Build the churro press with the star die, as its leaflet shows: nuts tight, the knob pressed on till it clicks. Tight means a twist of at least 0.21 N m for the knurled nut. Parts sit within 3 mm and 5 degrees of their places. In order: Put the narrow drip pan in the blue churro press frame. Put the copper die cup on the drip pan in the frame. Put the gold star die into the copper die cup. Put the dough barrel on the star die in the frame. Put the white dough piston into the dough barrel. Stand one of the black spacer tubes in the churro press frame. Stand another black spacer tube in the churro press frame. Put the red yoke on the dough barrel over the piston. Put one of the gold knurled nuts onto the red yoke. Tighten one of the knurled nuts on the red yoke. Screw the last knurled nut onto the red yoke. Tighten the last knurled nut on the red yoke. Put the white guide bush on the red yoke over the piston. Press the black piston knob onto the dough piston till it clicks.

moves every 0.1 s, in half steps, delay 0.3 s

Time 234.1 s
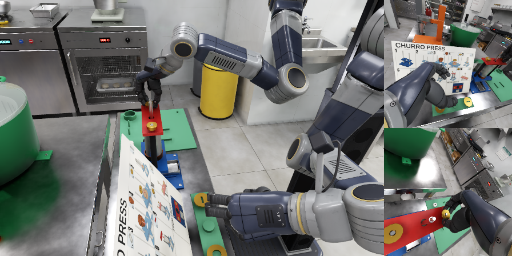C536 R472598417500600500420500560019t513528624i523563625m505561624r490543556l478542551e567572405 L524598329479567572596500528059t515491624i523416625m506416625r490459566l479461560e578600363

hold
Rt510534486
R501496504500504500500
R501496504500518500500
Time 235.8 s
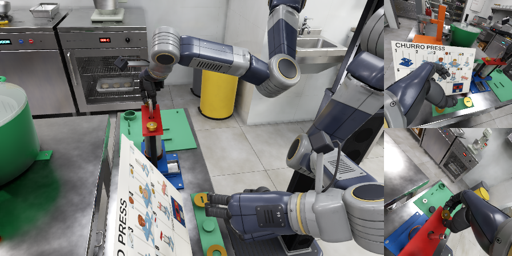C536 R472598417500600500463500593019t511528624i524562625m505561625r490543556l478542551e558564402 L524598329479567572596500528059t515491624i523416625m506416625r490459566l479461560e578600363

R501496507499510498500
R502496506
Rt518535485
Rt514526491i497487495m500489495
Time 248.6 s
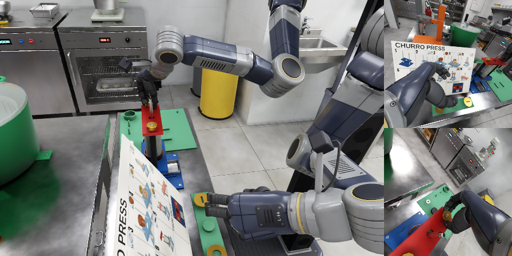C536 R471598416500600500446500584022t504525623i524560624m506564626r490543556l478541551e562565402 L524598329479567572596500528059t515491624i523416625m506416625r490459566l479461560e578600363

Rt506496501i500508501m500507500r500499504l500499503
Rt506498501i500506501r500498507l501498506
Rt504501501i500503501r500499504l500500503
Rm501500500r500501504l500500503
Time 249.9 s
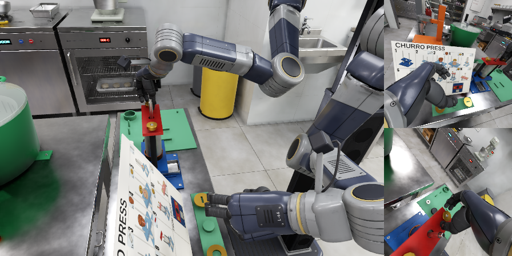C536 R471594416500600500446500584037t514520625i524572625m507573626r490541565l479540559e561564401 L524598329479567572596500528059t515491624i523416625m506416625r490459566l479461560e578600363

R564496553497466503500e564536514
R569514559496464501500e568542524
R562524560496466501500e560548533
R549536563498466501500e548552543
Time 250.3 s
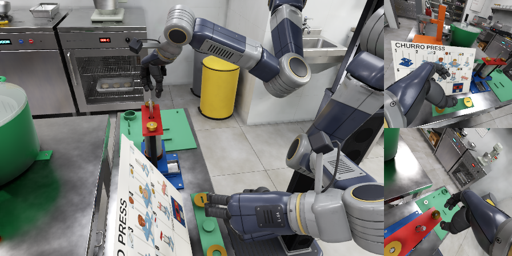C536 R478588422499600498434501575037t514520625i524572625m507573626r490541566l479539560e571568402 L524598329479567572596500528059t515491624i523416625m506416625r490459566l479461560e578600363

R535548562498464501500
R513558555496464501500
R488566547496464501500
R465566533497464503500
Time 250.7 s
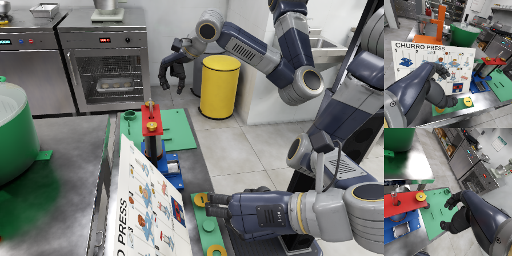C536 R491594435499600496416501555037t514520625i524572625m507573626r490541566l479539560e583579412 L524598329479567572596500528059t515491624i523416625m506416625r490459566l479461560e578600363

R447564519497466503500
R438560511497466503500
R433556502494464502500
R431552496494464502500
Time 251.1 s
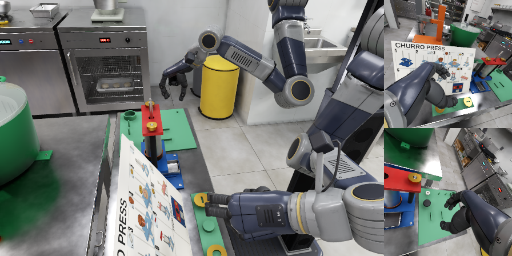C536 R486608443499600493404501529037t514520625i524572625m507573626r490541566l479539560e579588422 L524598329479567572596500528059t515491624i523416625m506416625r490459566l479461560e578600363

R430550492495464504500
R430548489495464504500e430492507
R429546487495464504500e423484505
R426546484495464504500
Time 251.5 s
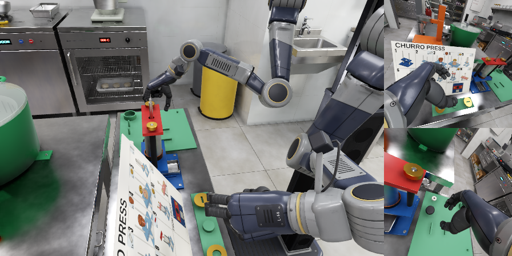C536 R471621444500599490400501502037t514520625i524572625m507573626r490541566l479539560e565591428 L524598329479567571596500528059t515491624i523416625m506416625r490459566l479461560e578600363

R429548482497466503500
R439544484497468503500
R450540485497472505500
R468534488498480504500
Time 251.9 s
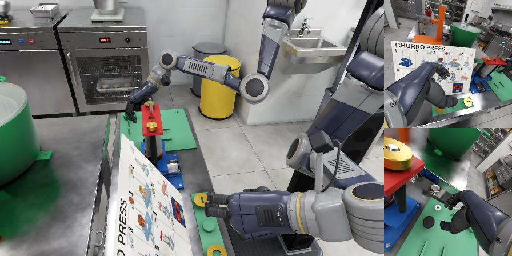C536 R455632441502599487403499475037t514520625i524572625m507573626r490541566l479539560e548587430 L524598329479567571596500528059t515491624i523416625m506416625r490459566l479461560e578600363

R484524490500486503500
R493512495
R499502498498498501500
hold
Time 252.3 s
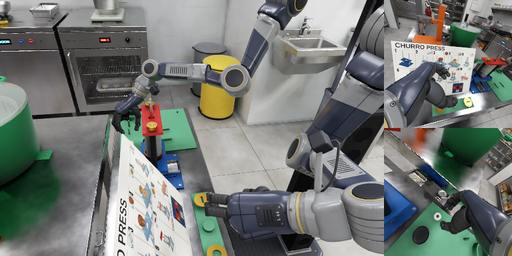C536 R446640438503599486409497459037t514520625i524572625m507573626r490541566l479539560e540585434 L524598329479567571596500528059t515491624i523416625m506416625r490459566l479461560e578600363

hold
hold
hold
hold
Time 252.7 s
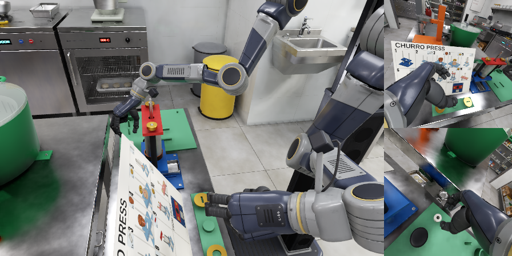C536 R445642437503599486410496456037t514520625i524572625m507573626r490541566l479539560e538584435 L524598329479567572596500528059t515491624i523416625m506416625r490459566l479461560e578600363

R502498499
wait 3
R504516499t501499500i500502500m500501500
R506532498
R506540498
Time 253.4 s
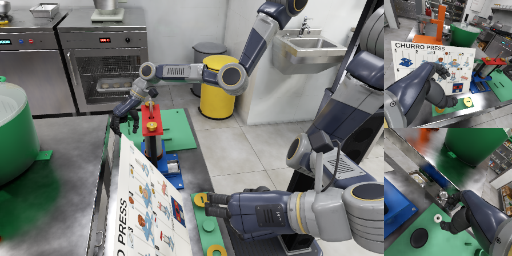C536 R445642437503599486410496456037t514520625i524572625m507573626r490541566l479539560e538584435 L524598329479567572596500528059t515491624i523416625m506416625r490459566l479461560e578600363

R505538496
R503532497e494496502
R504522499
R502510499
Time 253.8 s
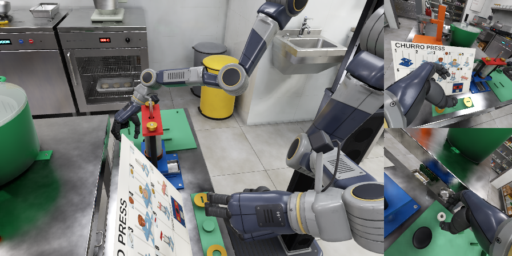C536 R446650436503599485410496456040t515519625i524574625m507574626r490541566l479539560e539585437 L524598329479567571596500528059t515491624i523416625m506416625r490459566l479461560e578600363

hold
R501498502
hold
Rt500506500i500495500m500495500
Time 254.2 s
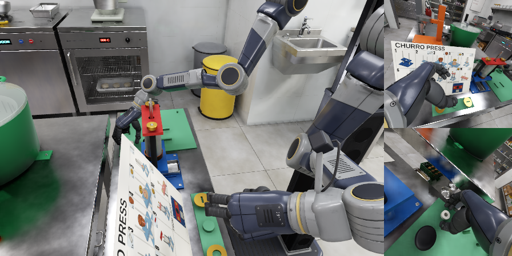C536 R446653436503599485410496456040t515519625i524574625m507574626r490541566l479539560e538585437 L524598329479567572596500528059t515491624i523416625m506416625r490459566l479461560e578600363

Rm500494500
Rt500506500i500495500
Rt500506500i500495500m500494500
Rt500505500i500495500m500494500
Rt500505500i500495500m500494500
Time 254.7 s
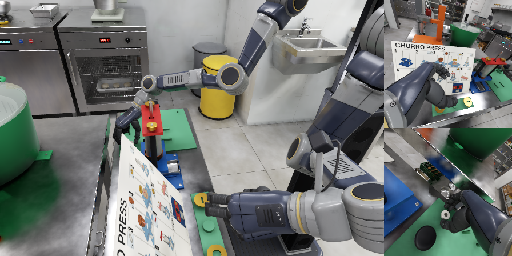C536 R446653436503599486410496456029t515525625i524570625m507569626r490541566l479539560e538585437 L524598329479567572596500528059t515491624i523416625m506416625r490459566l479461560e578600363

Rt499505500i500494500m500494500
Rt499500500i500494500m500499500
Rt500505498i500498499m499497498
Rt501513496i499497498m499494497r500500498l500501498
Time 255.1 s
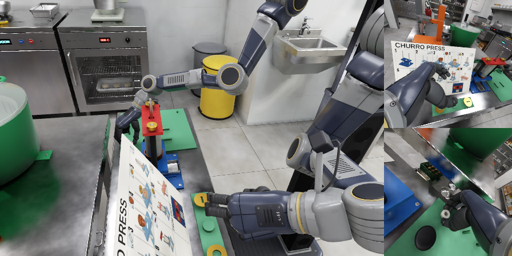C536 R446653436503599486410496456020t515529625i524564626m507564626r490541566l479539560e538585437 L524598329479567572596500528059t515491624i523416625m506416625r490459566l479461560e578600363

Rt502519494i499495497m499492496r500500497l501500497
Rt501515496i499495499m500494498l501501497
R501496502i499494498m500493497r500500497l501501497
R501482502r500500497
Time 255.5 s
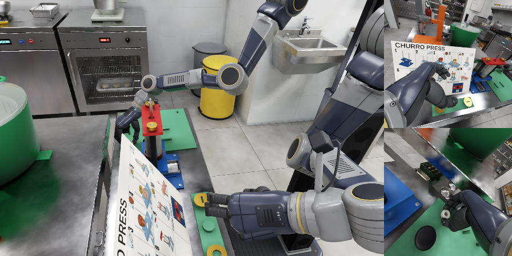C536 R446653436503599486410496456018t515530624i524563625m506563625r490541564l479539558e538585437 L524598329479567572596500528059t515491624i523416625m506416625r490459566l479461560e578600363

R503468500i499493498l500500498
R503464500r500500497l500500498
R503470500t501514496l500500498
R500482500i498493498r499500497l500501498
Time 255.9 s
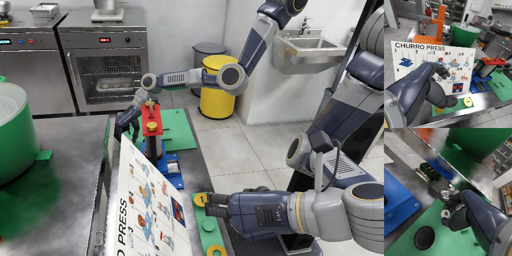C536 R446650436503599486410496456017t515531624i524563625m506563625r491541561l479540555e539585436 L524598329479567572596500528059t515491624i523416625m506416625r490459566l479461560e578600363

Rt501515496m500492497l500501498
R501498502r500501498
Ri499492498l500501498
R503494500t502516495
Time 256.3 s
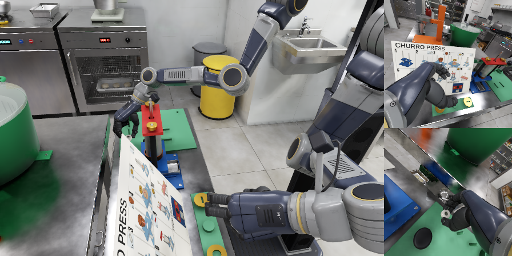C536 R446646436503599486410496456017t515531624i524563625m506563625r490540558l479541553e539585435 L524598329479567572596500528059t515491624i523416625m506416625r490459566l479461560e578600363

R506476500500504500500t502517495r499501499
R507454502500508500500
R513428502502518499500r499501499
R520410502502530499500i498491497r500501499e529494460
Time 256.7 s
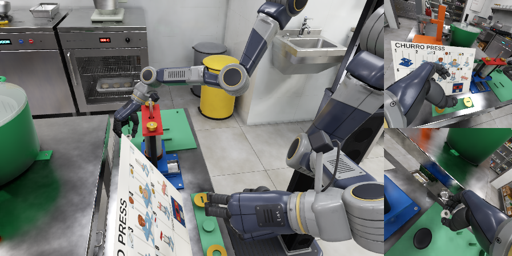C536 R446644436503599486410496457017t515531624i524563625m506563625r490542557l478542551e540585434 L524598329479567572596500528059t515491624i523416625m506416625r490459566l479461560e578600363

R524400498499534498500
R527398495499536498500
R530400492500536497500
R532400488500536497500e521474453
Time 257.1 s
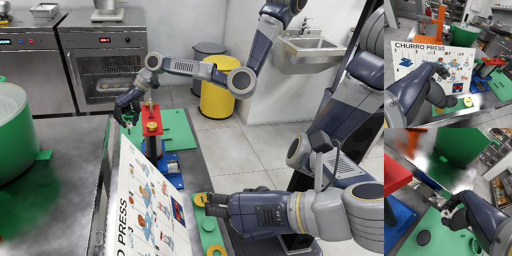C536 R449628436501599486404497472017t515531624i524563625m506563625r490542556l478542551e544585429 L524598329479567572596500528059t515491624i523416625m506416625r490459566l479461560e578600363

R533400483502536499500e520466449
R536402477502536499500
R536402472500536497500
R538406465500538497500
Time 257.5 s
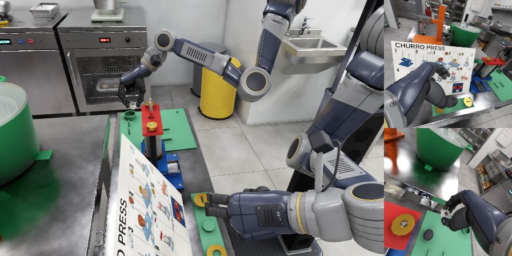C536 R456604433497599486400498503017t515531624i524563625m506563625r490543556l478542550e552580417 L524598329479567572596500528059t515491624i523416625m506416625r490459566l479461560e578600363

R539412456502538496500
R541420446502536496500
R543434434502536499500
R542450422502536499500e535466467
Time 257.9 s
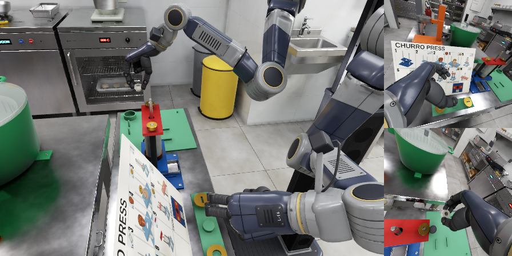C536 R464583425495599487405499531017t515531624i524563625m506563625r490543556l478542550e557572408 L524598329479567572596500528059t515491624i523416625m506416625r490459566l479461560e578600363

R536478422502532499500e532474476
R527504430502528499500
R516520454499520498500
R509526479499514498500
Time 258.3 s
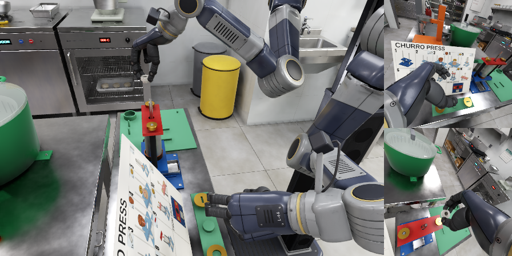C536 R473573409493599490416500555017t515531624i524563625m506563625r490543556l478542550e565565401 L524598329479567572596500528059t515491624i523416625m506416625r490459566l479461560e578600363

R503518495
hold
hold
hold
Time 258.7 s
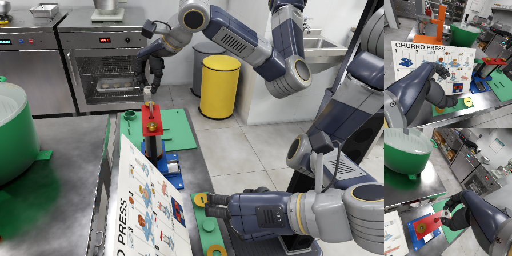C536 R475578402493599491423500564017t515531624i524563625m506563625r490543556l478542550e567566401 L524598329479567572596500528059t515491624i523416625m506416625r490459566l479461560e578600363

R504502502
R504506502
R504508502
R504506502
R504504502
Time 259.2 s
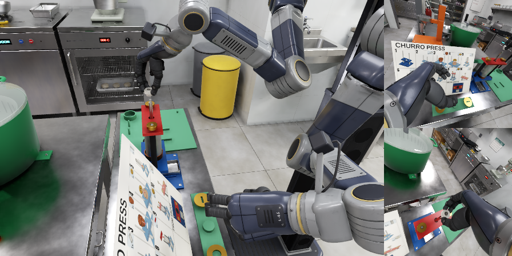C536 R475578402493599491423500564017t515531624i524563625m506563625r490543556l478542550e567566401 L524598329479567572596500528059t515491624i523416625m506416625r490459566l479461560e578600363

hold
hold
hold
hold
